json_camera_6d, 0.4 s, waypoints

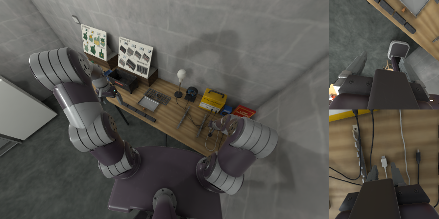R 412 149 950, 17 22 96, 89 38 -25, 39. L -324 -49 696, 0 55 84, 99 10 -6, 94. Base. Camera 931, 0 -54 -84
{"right": {"position": [0.412, 0.149, 0.950], "rotation": [0.422, -0.897, 0.134, 0.890, 0.381, -0.251], "gripper": 0.039}, "left": {"position": [-0.324, -0.049, 0.696], "rotation": [0.114, -0.833, 0.542, 0.993, 0.095, -0.063], "gripper": 0.094}, "base": [0.000, 0.000, 0.000]}

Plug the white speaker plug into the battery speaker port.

{"right": {"position": [0.416, 0.160, 0.982], "rotation": [0.420, -0.897, 0.135, 0.891, 0.379, -0.250], "gripper": 0.024}, "left": {"position": [-0.324, -0.049, 0.696], "rotation": [0.114, -0.833, 0.541, 0.993, 0.095, -0.063], "gripper": 0.094}, "base": [0.000, 0.000, 0.001]}
